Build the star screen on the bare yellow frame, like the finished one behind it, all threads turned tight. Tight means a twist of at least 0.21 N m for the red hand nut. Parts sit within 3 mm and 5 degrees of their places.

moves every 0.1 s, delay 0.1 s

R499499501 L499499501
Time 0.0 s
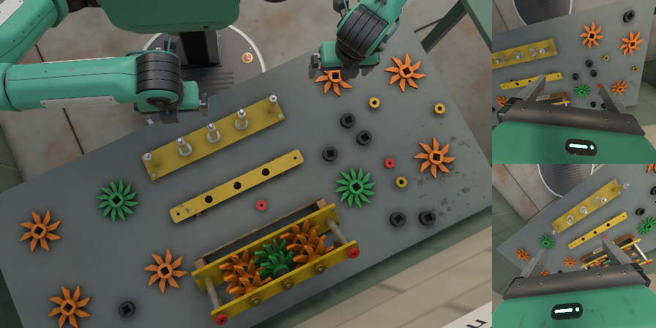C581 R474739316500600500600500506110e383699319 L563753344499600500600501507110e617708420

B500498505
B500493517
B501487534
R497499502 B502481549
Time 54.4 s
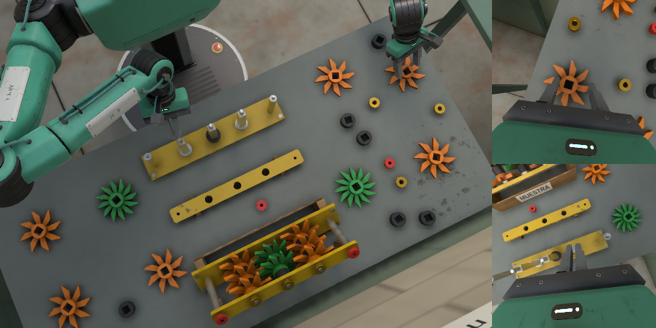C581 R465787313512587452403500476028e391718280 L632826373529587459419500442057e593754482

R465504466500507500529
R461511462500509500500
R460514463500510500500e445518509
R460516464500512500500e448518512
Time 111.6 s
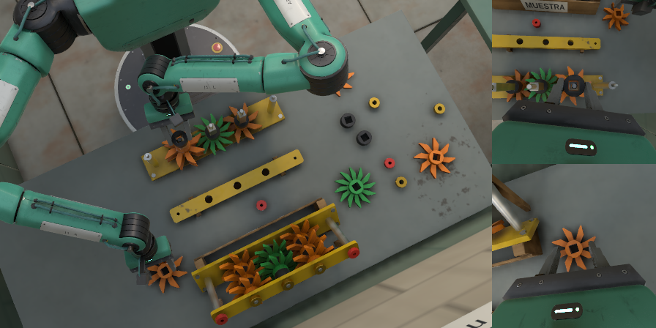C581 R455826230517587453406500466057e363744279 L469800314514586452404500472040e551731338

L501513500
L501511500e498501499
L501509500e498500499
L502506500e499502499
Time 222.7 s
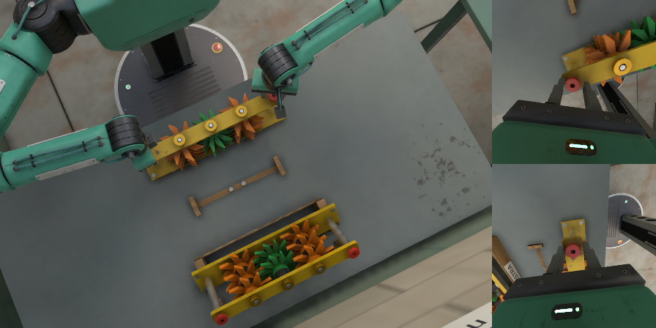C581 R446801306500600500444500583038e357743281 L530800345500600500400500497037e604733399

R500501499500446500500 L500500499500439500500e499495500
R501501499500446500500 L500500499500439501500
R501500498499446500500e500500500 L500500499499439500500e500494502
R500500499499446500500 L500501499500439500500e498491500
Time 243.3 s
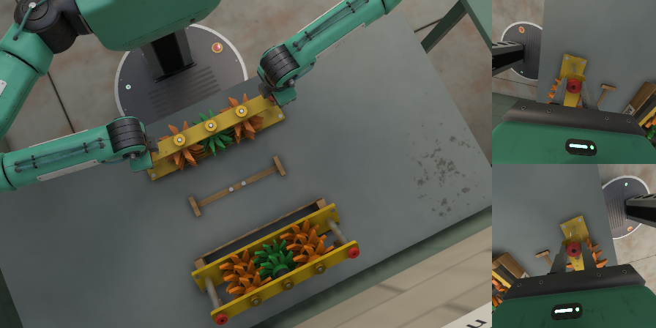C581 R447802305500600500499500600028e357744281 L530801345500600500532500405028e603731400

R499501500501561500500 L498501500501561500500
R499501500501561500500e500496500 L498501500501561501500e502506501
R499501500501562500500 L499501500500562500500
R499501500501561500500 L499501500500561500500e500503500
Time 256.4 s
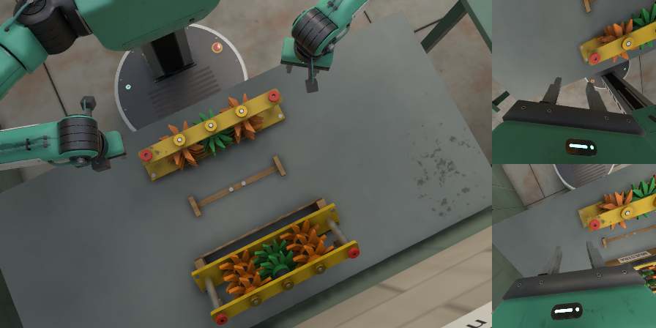C581 R431774298501600500596499528050e340737292 L546773352500600500401500516050e606729421

hold
hold
hold
hold
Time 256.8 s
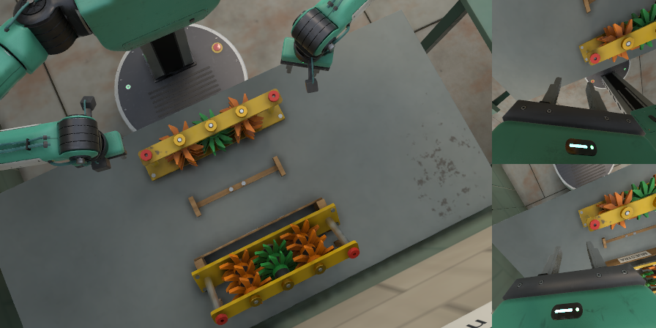C581 R431774298501600500596499528050e340737292 L546773352500600500401500516050e606729421

done
